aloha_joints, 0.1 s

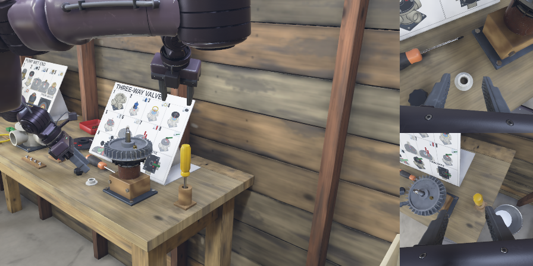R joints 122 84 -116 131 -61 -3 -61, 461 -251 1145, 47 27 -84, 33 -94 -12, 56. L joints 15 48 -51 104 -27 -28 -130, 465 104 869, 46 -43 -78, -68 -73 1, 47. Torso joints 850. Base. Camera -314 -747 1373, 83 45 -33, 49 -87 3
[0.265, 0.837, -0.895, 1.812, -0.465, -0.483, -2.268, 0.43, 2.130, 1.467, -2.017, 2.281, -1.067, -0.050, -1.059, 0.51, 0.850, 0.000, 0.000, 0.000]

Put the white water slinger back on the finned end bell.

[0.281, 0.775, -0.928, 1.719, -0.421, -0.471, -2.328, 0.43, 2.131, 1.465, -2.017, 2.282, -1.069, -0.050, -1.057, 0.51, 0.850, 0.000, 0.000, 0.000]
